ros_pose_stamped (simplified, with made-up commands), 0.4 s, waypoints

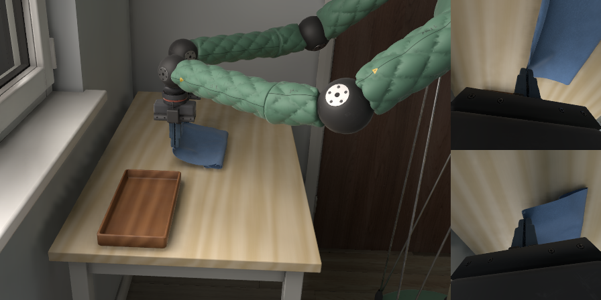R 806 -362 63, 0 0 -100, -98 20 0, 2. L 841 -182 63, 0 0 -100, -98 21 0, 2. Base. Camera 906 1175 677, -14 -90 -42, -99 14 3
right_pose: {position: {x: 0.8060, y: -0.3617, z: 0.0625}, orientation: {x: -0.633, y: 0.774, z: 0.002, w: 0.000}}
right_gripper: {position: 0.0021}
left_pose: {position: {x: 0.8408, y: -0.1817, z: 0.0630}, orientation: {x: -0.630, y: 0.776, z: 0.001, w: 0.000}}
left_gripper: {position: 0.0020}
base: {forward: 0.0000, left: 0.0000, turn_left: 0.000}

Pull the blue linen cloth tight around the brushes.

right_pose: {position: {x: 0.8146, y: -0.3639, z: 0.0262}, orientation: {x: -0.630, y: 0.776, z: -0.002, w: 0.002}}
right_gripper: {position: 0.0181}
left_pose: {position: {x: 0.8506, y: -0.1831, z: 0.0249}, orientation: {x: -0.630, y: 0.777, z: 0.001, w: 0.000}}
left_gripper: {position: 0.0180}
base: {forward: 0.0001, left: 0.0000, turn_left: 0.000}
